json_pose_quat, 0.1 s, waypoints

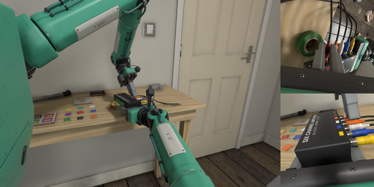R 422 448 47, -24 97 -7, 97 24 0, 60. L 468 508 75, 16 -60 -78, 20 -75 63, 10. Camera 246 -203 324, 32 90 -31, 94 -33 0
{"right": {"position": [0.422, 0.448, 0.047], "rotation": [0.538, -0.451, -0.576, -0.419], "gripper": 0.060}, "left": {"position": [0.468, 0.508, 0.075], "rotation": [0.329, 0.936, 0.120, 0.046], "gripper": 0.010}}

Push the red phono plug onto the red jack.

{"right": {"position": [0.432, 0.449, 0.048], "rotation": [0.534, -0.463, -0.564, -0.428], "gripper": 0.050}, "left": {"position": [0.461, 0.506, 0.073], "rotation": [0.331, 0.934, 0.126, 0.040], "gripper": 0.000}}
